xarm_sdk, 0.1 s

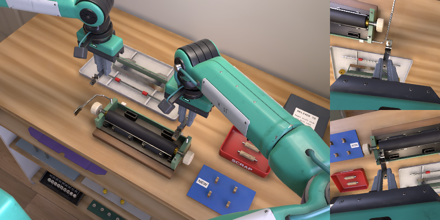R 552 -214 123, 0 0 -100, -1 100 0, 12. L 575 57 123, 0 0 -100, -2 100 0, 12. Base. Camera 102 -382 812, 52 27 -81, 51 -86 5
right.set_servo_cartesian([551.8, -214.0, 122.9, 179.8, -0.1, -179.1])
right.set_gripper_position(92)
left.set_servo_cartesian([575.3, 56.7, 122.9, 180.0, 0.1, -179.0])
left.set_gripper_position(92)
base.move(0.0, 0.0, 0.0)

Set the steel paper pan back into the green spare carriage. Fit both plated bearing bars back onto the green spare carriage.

right.set_servo_cartesian([523.9, -233.4, 113.0, 179.8, -0.5, -179.2])
right.set_gripper_position(0)
left.set_servo_cartesian([537.3, 19.4, 123.2, 180.2, -0.3, -179.5])
left.set_gripper_position(0)
base.move(0.1, 0.0, 0.0)
